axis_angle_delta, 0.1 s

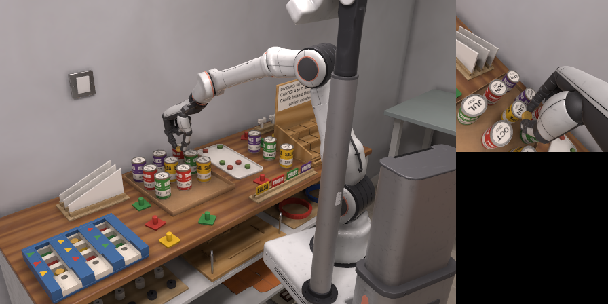R 657 280 158, 6 -1 -100, 87 50 5, 9, tips 21 42 177, 23 82 178, 9 62 99, -14 58 87, -31 57 79. Base. Camera -713 709 820, 82 -38 -44, -42 -91 0

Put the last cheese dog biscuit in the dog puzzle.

position: -4.0 6.0 0.7; rotation: 0.37 0.15 -0.91 1.6; gripper: 0.0; thumb: 0.0 0.3 -0.1; index: 0.0 -0.2 0.0; middle: 0.0 0.0 0.0; ring: 0.0 0.0 0.0; little: 0.1 0.0 0.1
base: 0.0 0.0 0.0
